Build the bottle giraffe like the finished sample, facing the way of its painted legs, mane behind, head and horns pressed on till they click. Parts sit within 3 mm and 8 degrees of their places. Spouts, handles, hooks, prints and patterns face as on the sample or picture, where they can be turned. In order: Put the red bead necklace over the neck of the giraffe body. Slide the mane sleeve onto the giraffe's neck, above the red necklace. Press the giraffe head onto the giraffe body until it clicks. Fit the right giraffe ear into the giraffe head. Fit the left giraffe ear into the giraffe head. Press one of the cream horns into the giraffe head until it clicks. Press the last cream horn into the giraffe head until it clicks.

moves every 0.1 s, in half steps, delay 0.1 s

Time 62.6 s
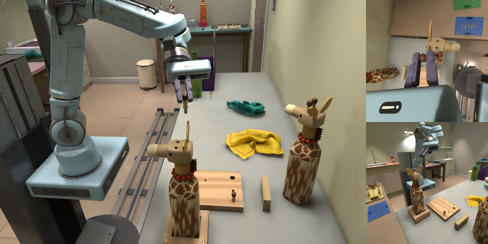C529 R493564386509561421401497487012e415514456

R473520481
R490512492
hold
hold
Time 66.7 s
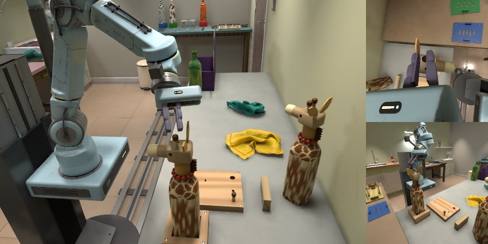C529 R488573371508561421401497487008e419515454

R511500504
R506504502
R502510501
R500512500
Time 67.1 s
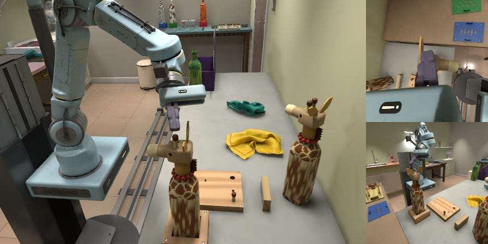C529 R490573372508561421401497487000e421516455

R500512500
R500510500
R500510500
R500512500
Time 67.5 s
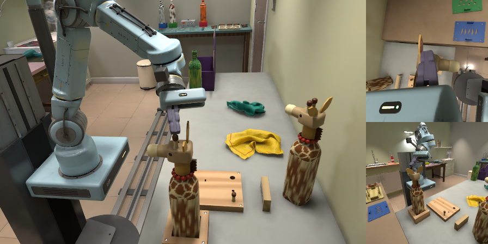C529 R490575372508561421401497487000e422516455

hold
hold
R500504500502500501500
R500496500
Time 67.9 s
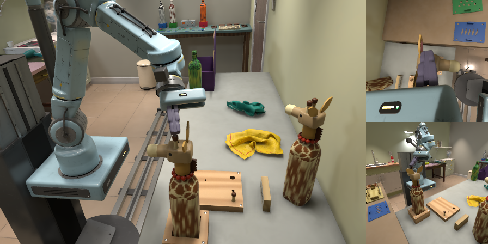C529 R490575372509560421401497487000e422516455

R501492498
R502488501
R506478513
R516468528500498500500
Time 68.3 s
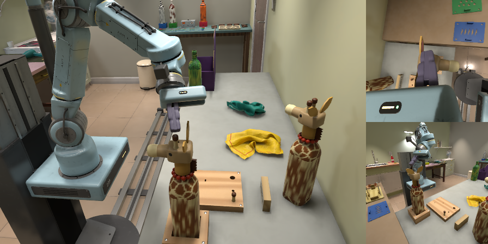C529 R491573373508561421401497487000e421516455

R539478549502496501500
R561500564504492501527
R567534564504490501500
R558560555504490499500
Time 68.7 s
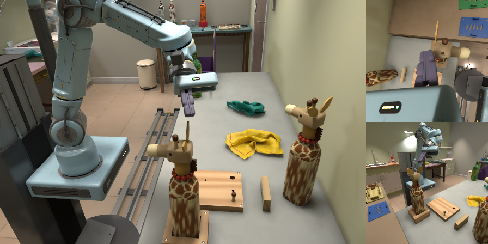C529 R501571384512562423402497483003e422516457

R550580548504492499500
R543592542504494501500
R537596533504492501500
R532600530506490500500
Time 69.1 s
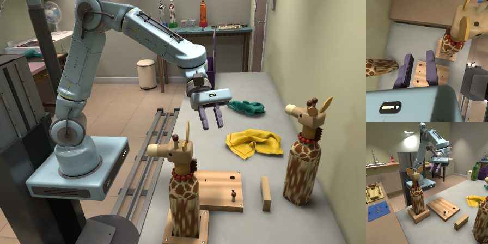C529 R511589393516565425403497477027e433521461

R527600526506490500500
R529602522504492501500e560538524
R525600519504492501500
R523602518504492499500
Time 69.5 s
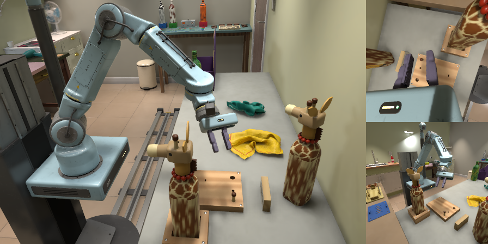C529 R518613399521568429405497470027e449530466

R523604514504492499500
R521602513504492501500
R518598510504492501500
R516588508503494499500
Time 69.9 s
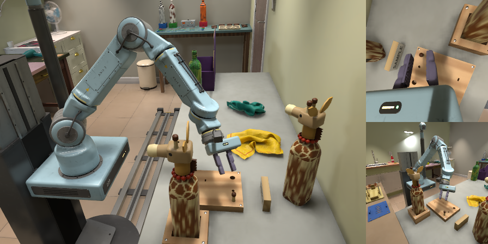C529 R522633401524570432406498465027e459539469

R511566506503496499500
R507542504502496501500
R504518501
hold
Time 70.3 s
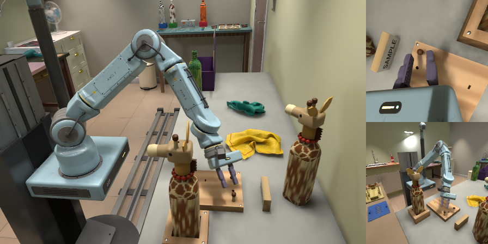C529 R524646402526571434408498462027e468550474

hold
hold
R509510492
R518520485
R518532485
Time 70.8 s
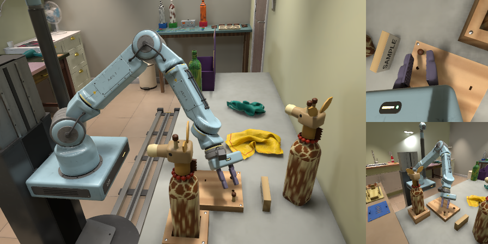C529 R525647402526571434408498462027e469551474

R511538491500500500492
R507532498
R506520502
R503508503
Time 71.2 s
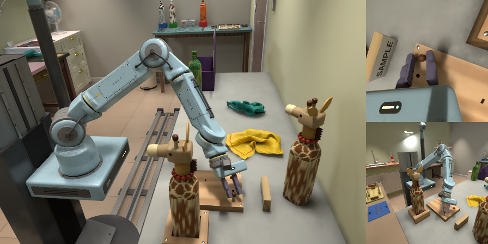C529 R528654400526571434408498462019e474558473

hold
R500500500
R500500500500500500487
hold
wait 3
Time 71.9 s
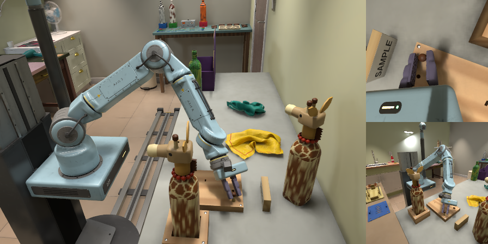C529 R528655400526571434408498462019e474559474

hold
hold
hold
hold
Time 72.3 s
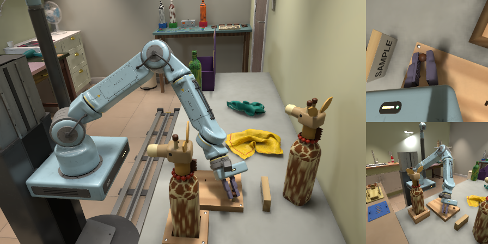C529 R528655400526571434408498462012e474559474

hold
R500494500
R500484500
R500472500
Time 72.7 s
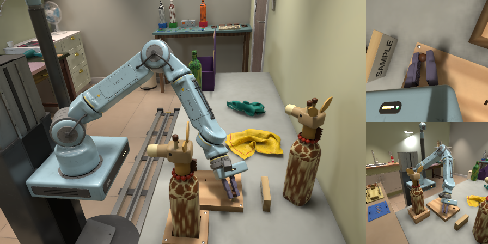C529 R528654400526571434408498462012e474559473

R498460499
R495444496500506500500
R489430494500512500500
R484416492500516500500
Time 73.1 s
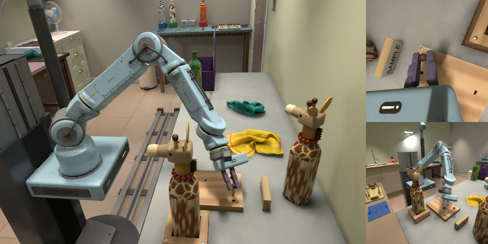C529 R528644400524570433407498464012e470551469

R480406489500518500500
R477402488500520500500
R477402488500524500500
R477400488500524500500
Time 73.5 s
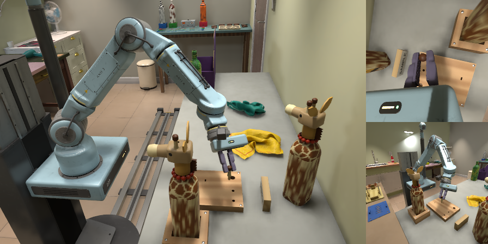C529 R523623397515570430402499478012e459539463

R477402488499524502500
R475402487499524502500
R477404488500524500500
R477404488500524500500
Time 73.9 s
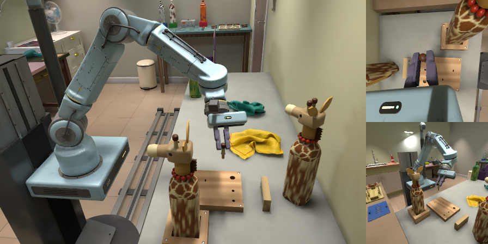C529 R518602395502570429400499496012e450531460

R477400488499524502500
R476402490499522502500e484490503
R477402488500524500500
R473404487500524500500
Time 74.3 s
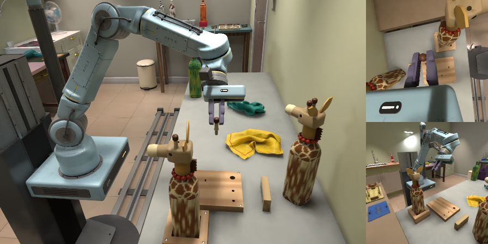C529 R513580393489570430401498513012e444527460

R466408482499526502500
R452426478499530502500
R442450472499532502500
R433484467499532502500
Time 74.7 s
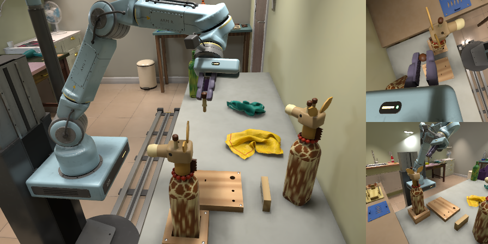C529 R504562389475570433406498534012e443526458

R435516468500528500500
R451526476500520500500
R471520486500510500500
R489512496
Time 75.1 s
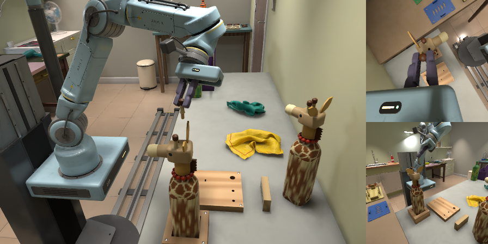C529 R492564383463570439414498550012e440524456

R496504499
R500500500500500500500
hold
R500502500
R497512495
R496524488
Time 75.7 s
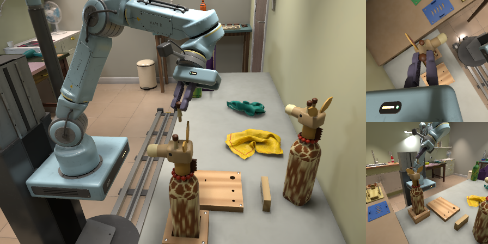C529 R491565383463570439414498551012e440524456

R491536482
R490542480
R492536485500502500500
R496526492
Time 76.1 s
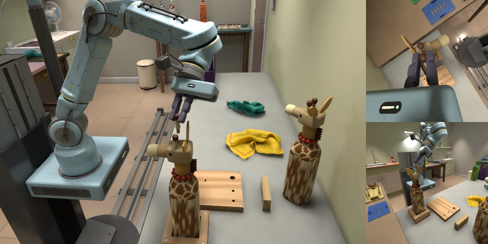C529 R489573379462570439414498551012e440524455

R499518497
R500514500
R500508500
hold
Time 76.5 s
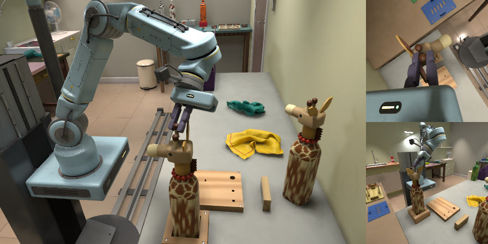C529 R488577378462570440414498552012e441525454

R500500500
hold
R500502500
R500510500
R500516500
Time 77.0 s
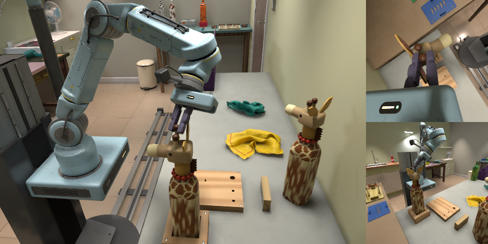C529 R488578378462570439414498551012e441525454

R500518500
R500516500
R500514500
R500518500
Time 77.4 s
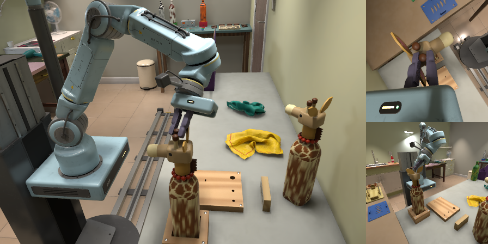C529 R488580378462569439414499551012e442525454

R500518500
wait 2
R500508500
R500502500504500501510
R500500500502500501507
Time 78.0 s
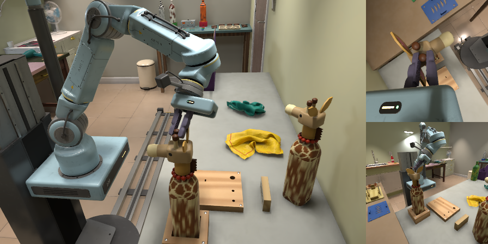C529 R488581379462569439414499551012e442525455

hold
hold
hold
R497496501
R497492503
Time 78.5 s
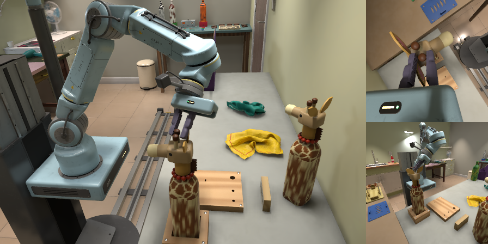C529 R488581379462570439414498551019e442525454

R503480511
R510466522
R512452540
R512446552
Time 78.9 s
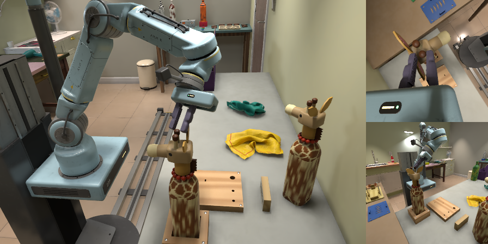C529 R489576381462570439414498551019e440524455

R508450558
R505458556500500500521
R503468543
R500480525
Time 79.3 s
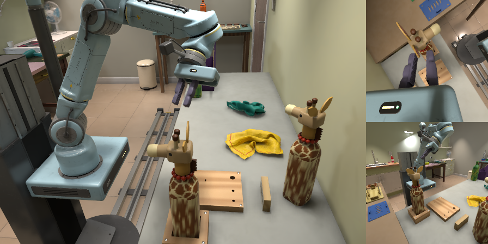C529 R491566393462570439414499551021e437523460

R501492511
hold
hold
hold
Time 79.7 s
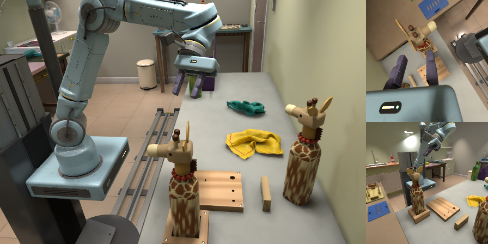C529 R491563397462570439414499551040e436522461

hold
hold
hold
hold
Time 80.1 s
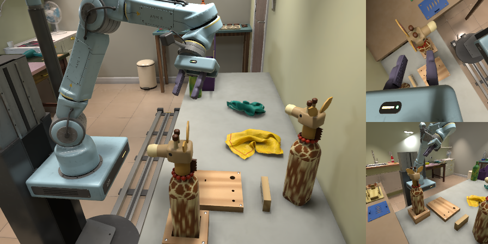C529 R491563396462570439414499551040e436522461

hold
hold
hold
hold
